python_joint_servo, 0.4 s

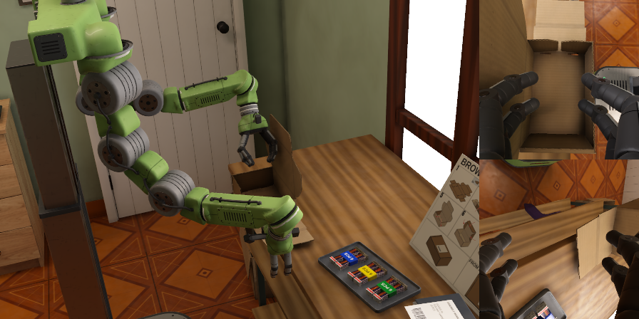R joints 41 0 36 60 91 -149 -55, 426 -344 850, 7 56 -83, 11 82 56, 110, tips 19 -63 147, 18 63 147, -18 63 146, -18 -63 146. L joints -8 -18 86 30 68 -112 48, 503 4 950, 0 -52 -85, -100 -1 0, 49, tips 19 33 146, 18 -32 146, -18 -33 147, -18 33 146. Torso joints 763. Base. Camera 39 -1624 1842, 21 86 -46, 96 -28 -8
right.servo_j([0.716, -0.004, 0.626, 1.047, 1.591, -2.598, -0.963])
right.gripper.move(0.110)
right.move_thumb(0.019, -0.063, 0.147)
right.move_index(0.018, 0.063, 0.147)
right.move_middle(-0.018, 0.063, 0.146)
right.move_ring(-0.018, -0.063, 0.146)
left.servo_j([-0.145, -0.316, 1.504, 0.516, 1.186, -1.958, 0.836])
left.gripper.move(0.049)
left.move_thumb(0.019, 0.033, 0.146)
left.move_index(0.018, -0.032, 0.146)
left.move_middle(-0.018, -0.033, 0.147)
left.move_ring(-0.018, 0.033, 0.146)
torso.move(0.763)
base.move(0.000, 0.000, 0.000)

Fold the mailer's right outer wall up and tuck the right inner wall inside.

right.servo_j([0.716, 0.005, 0.608, 1.071, 1.622, -2.632, -0.926])
right.move_thumb(0.019, -0.063, 0.146)
right.move_ring(-0.018, -0.063, 0.147)
left.servo_j([-0.145, -0.317, 1.516, 0.509, 1.190, -1.965, 0.842])
left.gripper.move(0.050)
left.move_index(0.018, -0.033, 0.146)
left.move_middle(-0.018, -0.034, 0.146)
torso.move(0.722)
